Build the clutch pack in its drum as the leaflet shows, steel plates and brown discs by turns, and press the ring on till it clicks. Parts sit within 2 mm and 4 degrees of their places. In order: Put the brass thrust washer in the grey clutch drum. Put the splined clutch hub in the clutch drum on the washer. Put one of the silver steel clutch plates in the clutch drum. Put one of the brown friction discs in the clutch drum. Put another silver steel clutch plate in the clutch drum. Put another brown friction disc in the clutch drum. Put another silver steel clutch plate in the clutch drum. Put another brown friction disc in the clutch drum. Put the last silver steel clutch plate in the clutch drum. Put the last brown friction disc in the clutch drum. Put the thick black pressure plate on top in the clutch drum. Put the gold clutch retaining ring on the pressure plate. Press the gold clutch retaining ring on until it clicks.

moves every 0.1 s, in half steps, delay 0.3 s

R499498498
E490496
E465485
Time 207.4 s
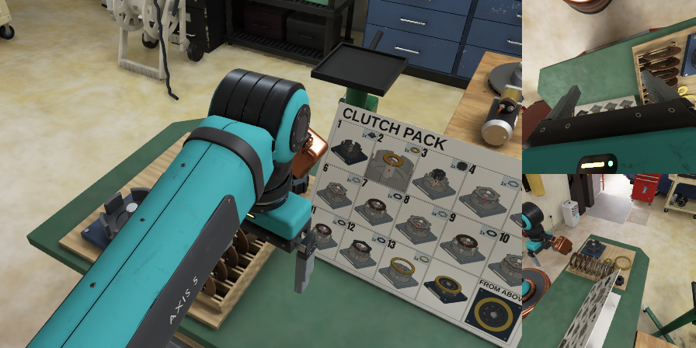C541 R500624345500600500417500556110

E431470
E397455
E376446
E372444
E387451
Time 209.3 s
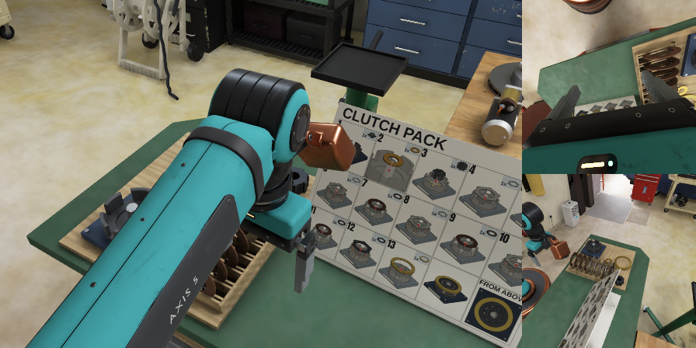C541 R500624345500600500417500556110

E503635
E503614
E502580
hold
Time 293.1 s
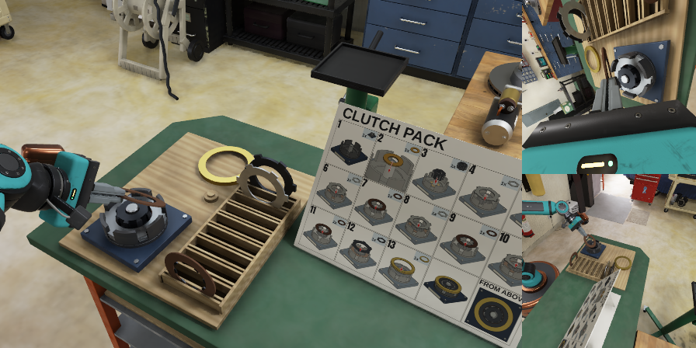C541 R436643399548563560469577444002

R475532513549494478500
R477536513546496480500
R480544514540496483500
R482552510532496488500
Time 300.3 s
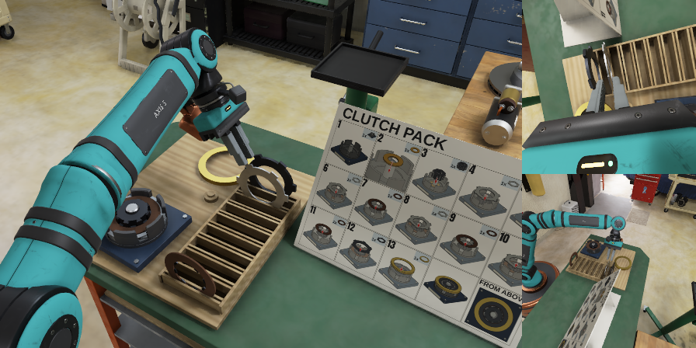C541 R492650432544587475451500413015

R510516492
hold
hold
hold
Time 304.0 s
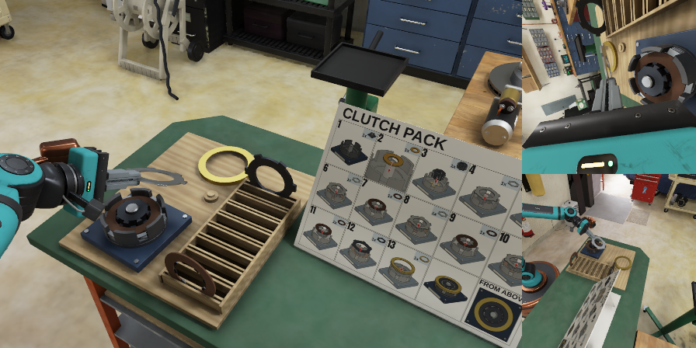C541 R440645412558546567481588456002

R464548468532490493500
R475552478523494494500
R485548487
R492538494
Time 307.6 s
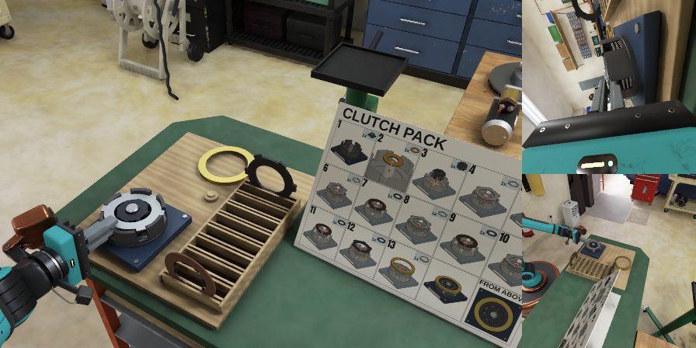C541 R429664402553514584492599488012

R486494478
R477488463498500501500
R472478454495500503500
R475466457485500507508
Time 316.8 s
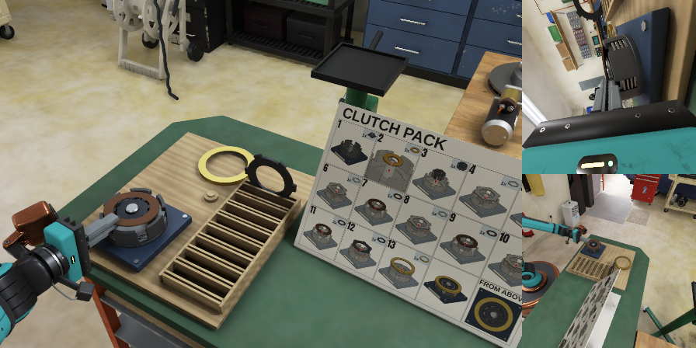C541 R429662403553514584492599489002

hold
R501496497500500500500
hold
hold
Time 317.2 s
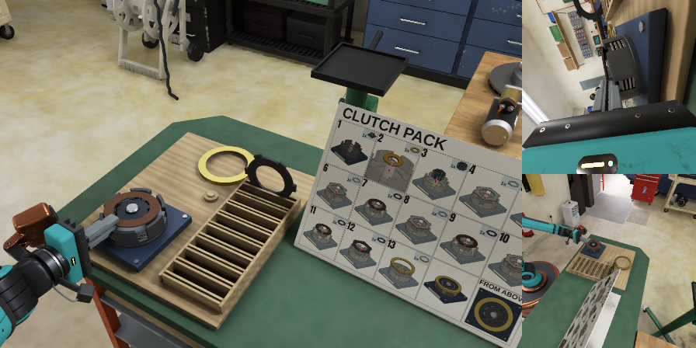C541 R429663403553513584492599490002

hold
hold
R499498498500500500510
R499498498500500500507
hold
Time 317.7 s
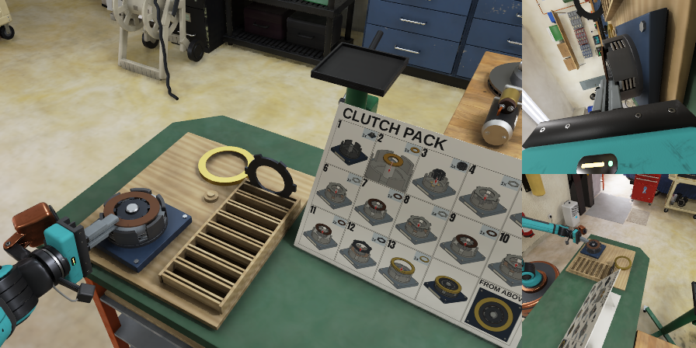C541 R429662403553513584493599490002

hold
R499498494
R488498479498500501500
R478496462497500502507
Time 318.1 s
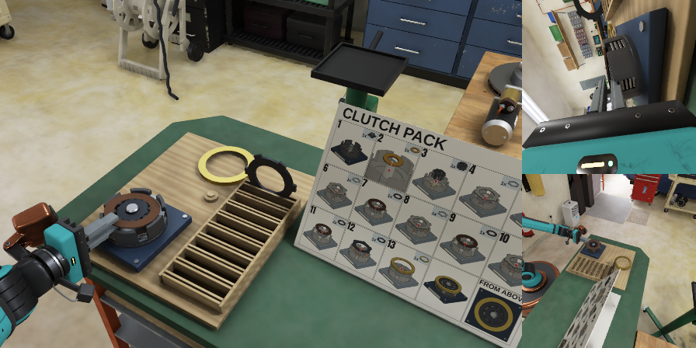C541 R429662403553513584493599489008

R471484454492500502500
R474472455486502504500
R489456474474506506500
R507448493462508508500
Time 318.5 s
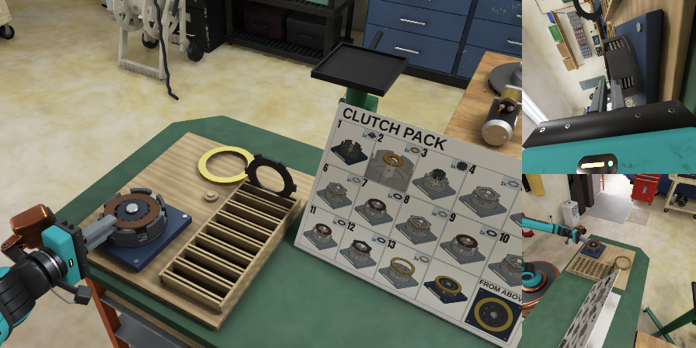C541 R428663401553514584492599489010

R532448517456510511500
R554456532452510513500
R573468549451512514500
R586476557449512514500
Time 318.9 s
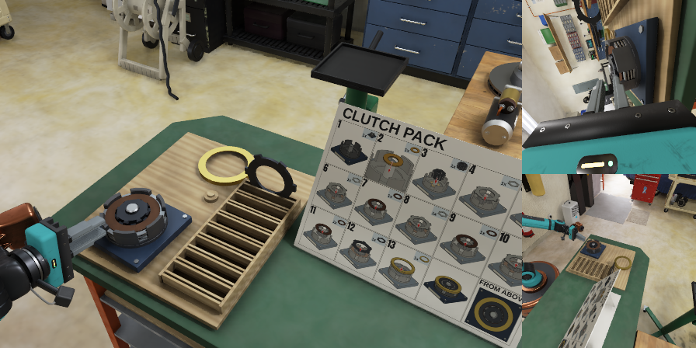C541 R426658396555524580489597478015

R592480562450512514500
R596482563449512513500
R596484563449512512500
R597484562449512511500
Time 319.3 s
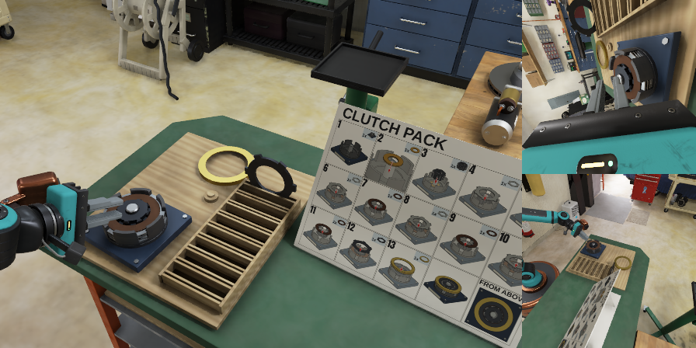C541 R435652402557547568481587455015

R596486562449512512500
R595486561450512513500
R597486561449512512500
R597484562449512511500
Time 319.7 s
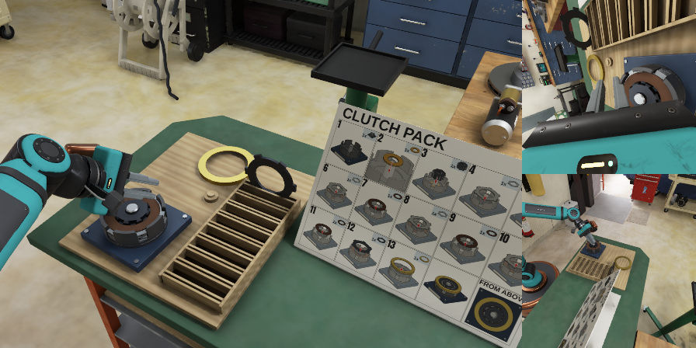C541 R450650412557567548472571435015

R598484562449512512500
R599484561449512512500
R600486562450512513500
R599486561449512512500
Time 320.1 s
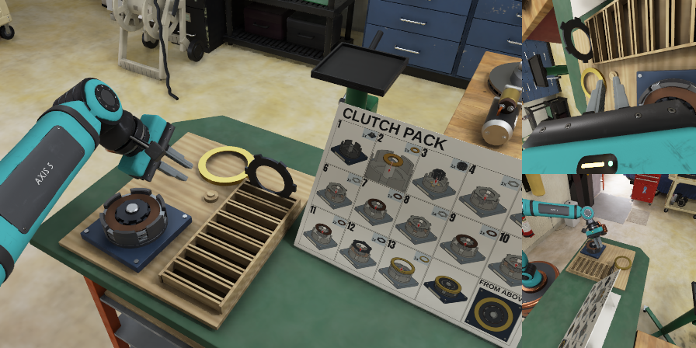C541 R465648422554581525464549420015

R595488559453512509500
R590492552456512509500
R577506538466508506500
R564518523474506505500
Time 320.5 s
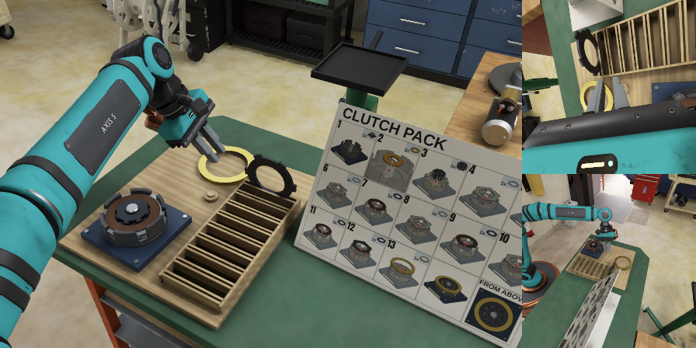C541 R480646432548588499456523413015

R544526509484504502500
R528526500
R516518496
hold
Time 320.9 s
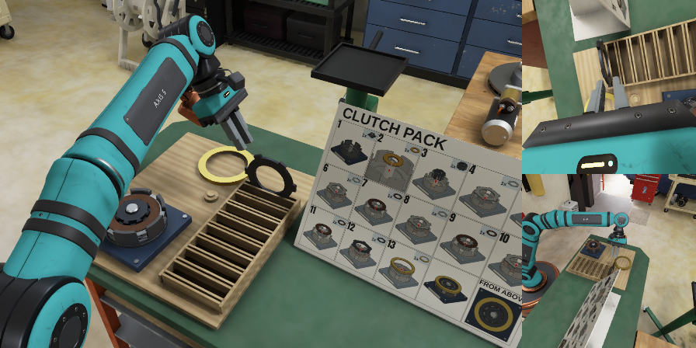C541 R492647440544587479452503412015

hold
hold
hold
hold
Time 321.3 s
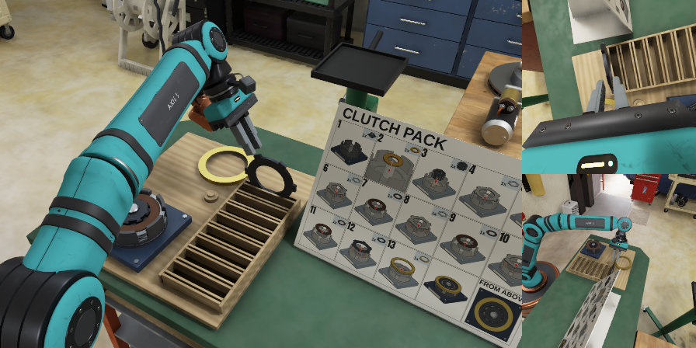C541 R496650440543587475451500413015

hold
hold
R501496497
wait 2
R508512493
R515526488
R518532486
R516528487
R510516492
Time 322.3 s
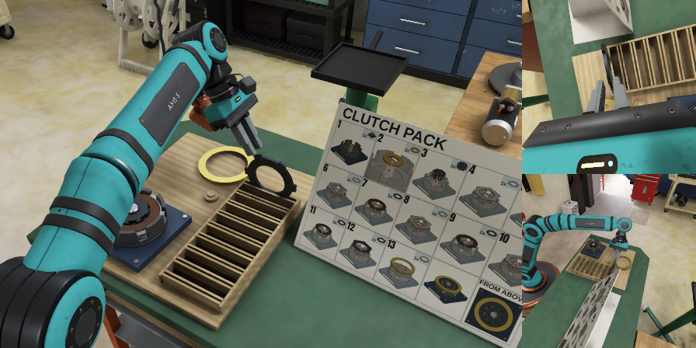C541 R496651440543587475451500413015

hold
hold
hold
R501498497502500499484
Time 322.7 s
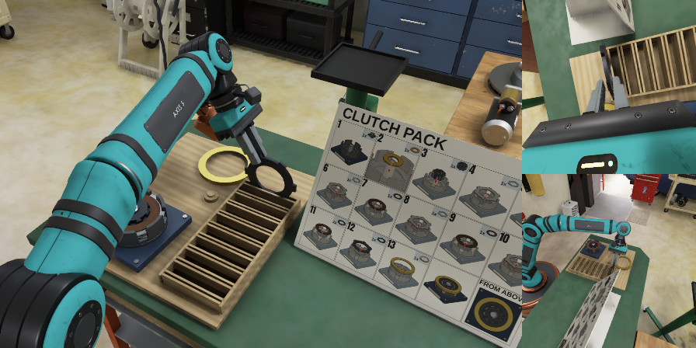C541 R498655438543587475451500413015

hold
hold
hold
R501484497
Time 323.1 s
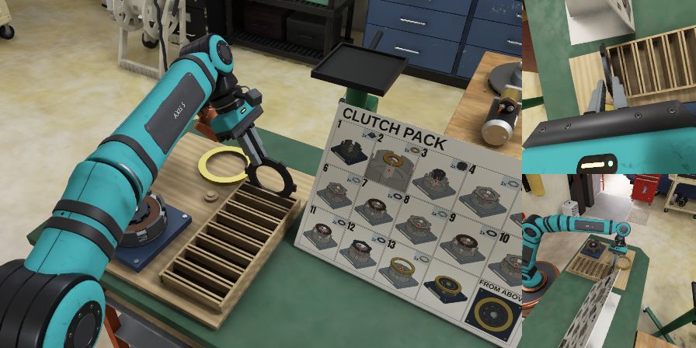C541 R499656438543587475451500413005

R501462497
R487438505
R462420517
R432416535500500500500
R408420549
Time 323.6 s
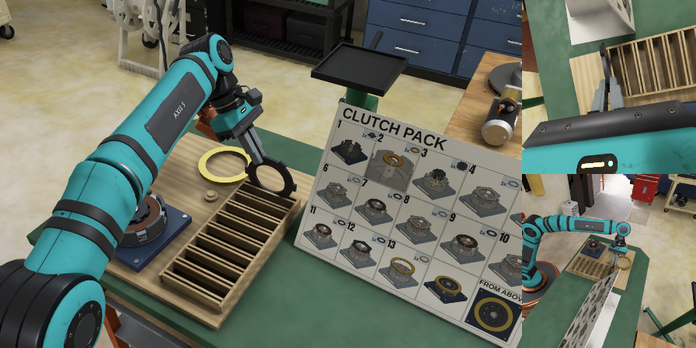C541 R499655438543587475451500413006

R392430549504500499500
R384442533513498495500
R388456505525494492500
R402472474537492490500
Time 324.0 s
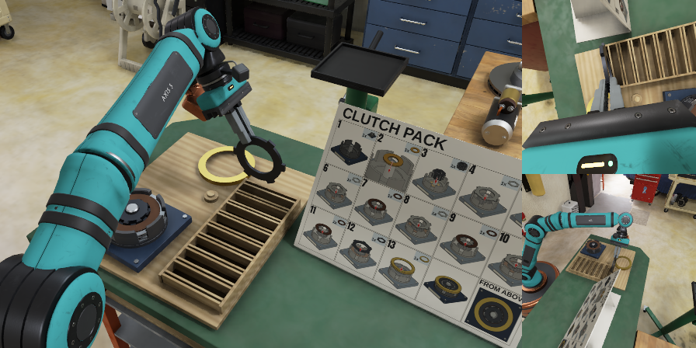C541 R491643443543587476451500413006

R417488451545490489500
R430500438549488488500
R436506434551488488500
R438510432551488489500
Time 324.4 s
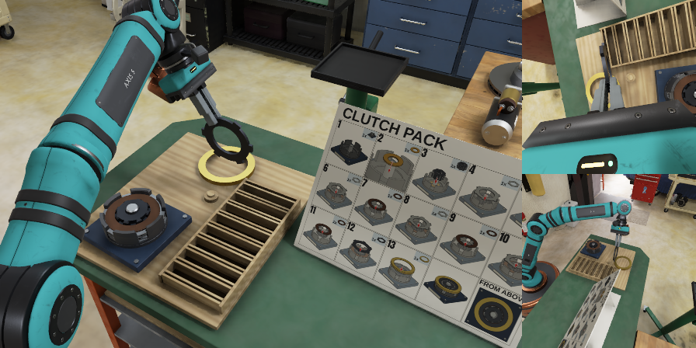C541 R474636447546587485453510413006

R439512432551488487500
R441514433551488488500
R442514434550488487500
R444516435550488487500
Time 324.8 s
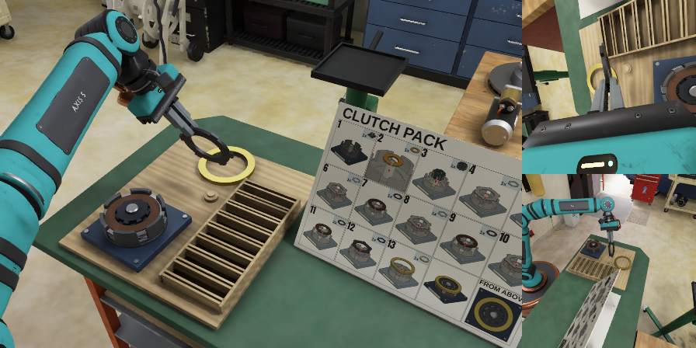C541 R463637438552585510459535416006

R443516435551488488500
R444518436550488487500
R443518436551488488500
R445520437550488487500
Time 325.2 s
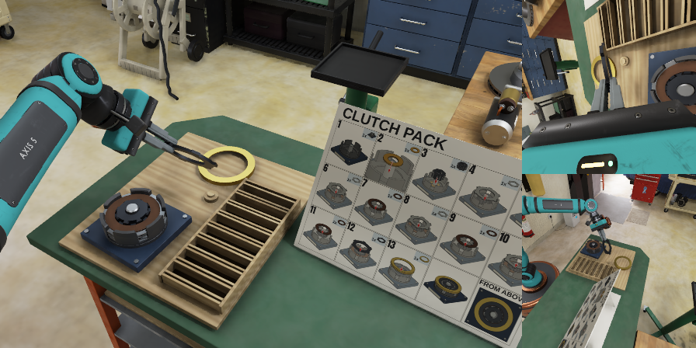C541 R455640429556575535467559426006

R445522438551486488500
R444524439549486487500
R443524439549486489500
R442524441549488487500
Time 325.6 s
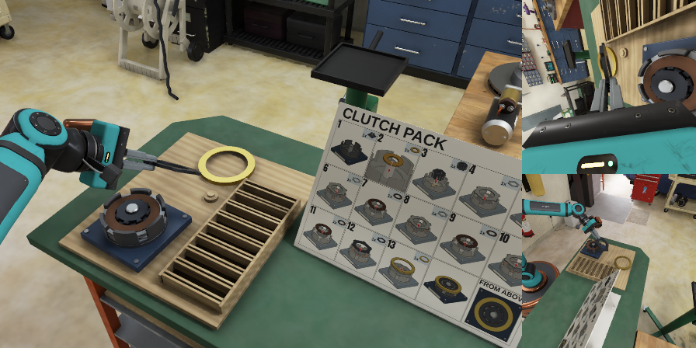C541 R446642419558559556476579443006

R445528443548488489500
R448534448545488490500
R457540455538490491500
R467550466528494494500
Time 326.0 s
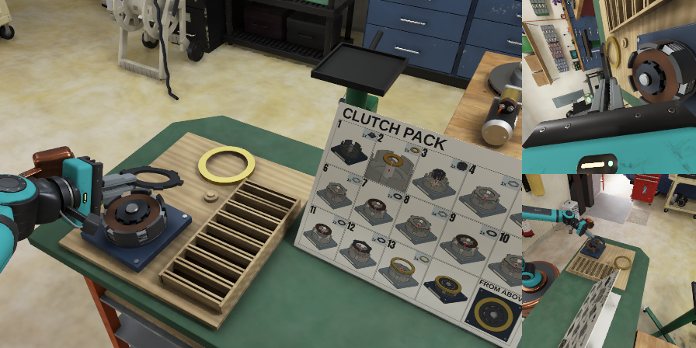C541 R438646411557538573485592464006

R479550480519496494500
R488544490
R496530495
hold
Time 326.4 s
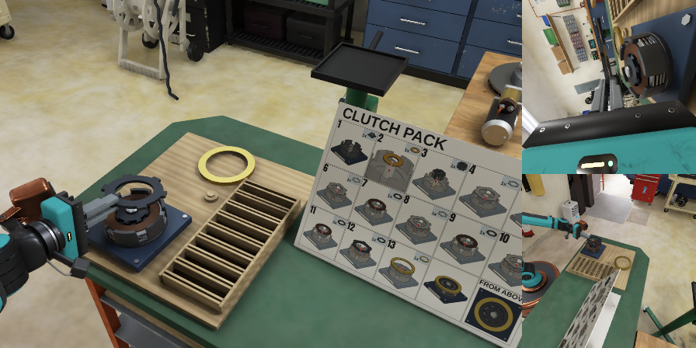C541 R431652404555519582491598484006

hold
hold
hold
hold
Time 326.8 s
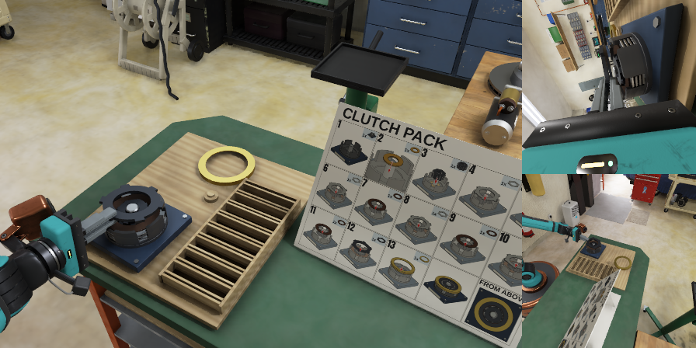C541 R429659403554515583492599488006

R499498496
R497500492503498498500
R497504492
R497508492
R499510496
R499508498
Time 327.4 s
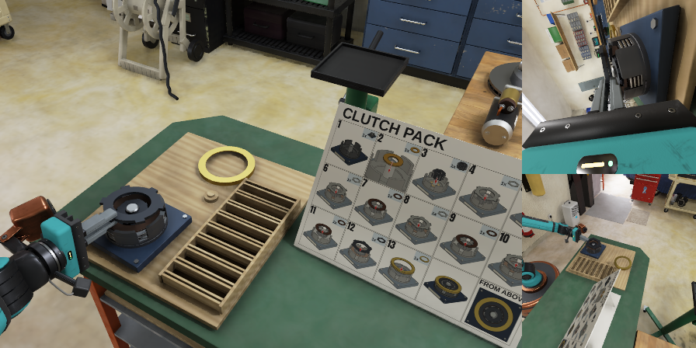C541 R429659402554515583492599488006

hold
hold
hold
R501498497501498502510
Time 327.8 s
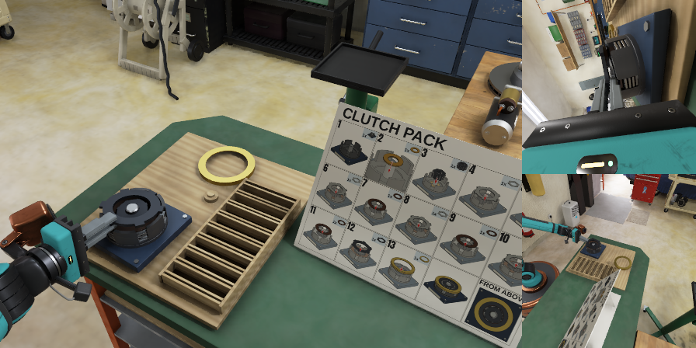C541 R429661402553514583493599488006

R501498497501498502505
hold
R492494484502500499500
R482492469500500500505
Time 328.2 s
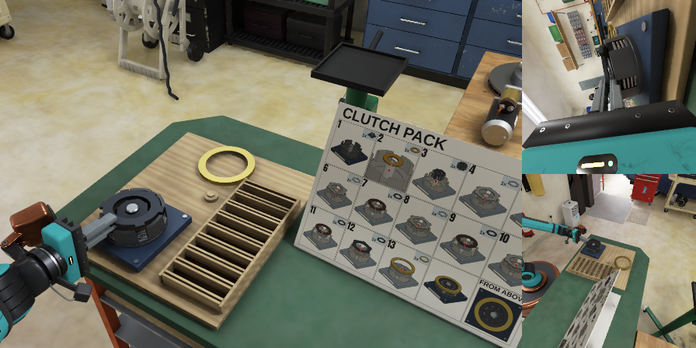C541 R429662402553514583493599488012

R475484457497500502500
R473474456490500506500
R484464470479502512500
R499456491467502519520
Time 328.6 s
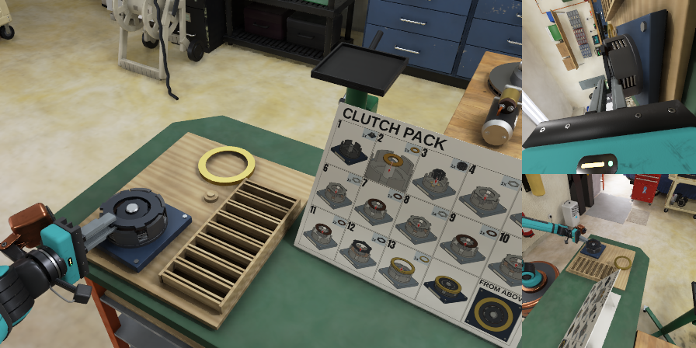C541 R428661401553514584493599489016

R516456518459500525500
R532460541455500530500
R539468565452500524500
R558474573455500531500
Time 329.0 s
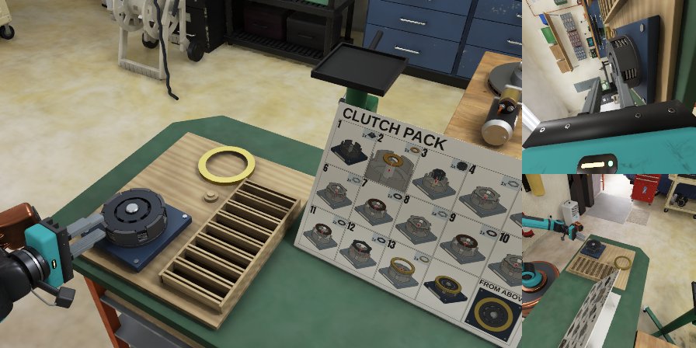C541 R425657395553523582488597481036

R563480581456498531500
R566484584454498532500
R568488583454498532500
R569492584455500530500
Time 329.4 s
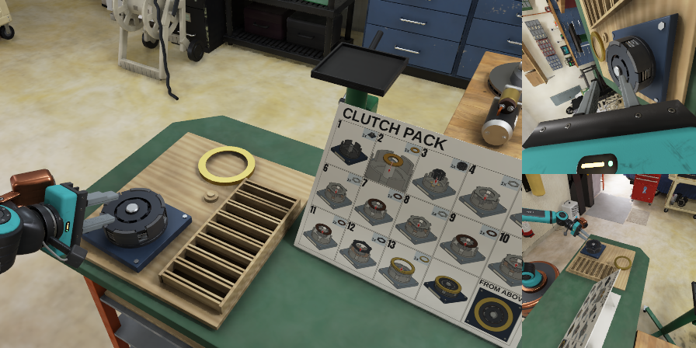C541 R432652403548549573473587459036

R569494584455500530500
R569496584455500530500
R569498584455500530500
R569502584455500530500
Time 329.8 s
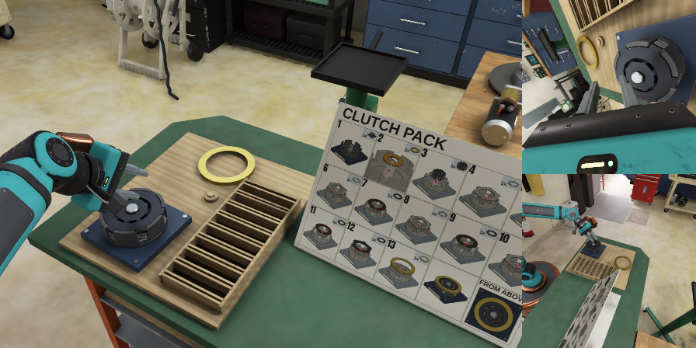C541 R442650416537573558460569439036

R569504584453500531500
R571508583453500531500
R571514583453500531500
R571524583455500530500
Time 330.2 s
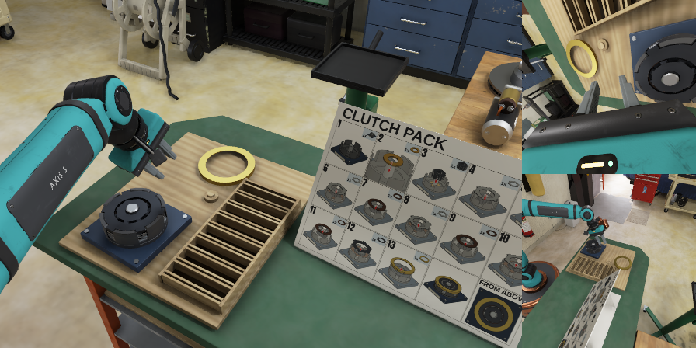C541 R453650429524589538451545425036

R561546572461500525500
R550572555468500521500
R532586534479500511500
R517586515
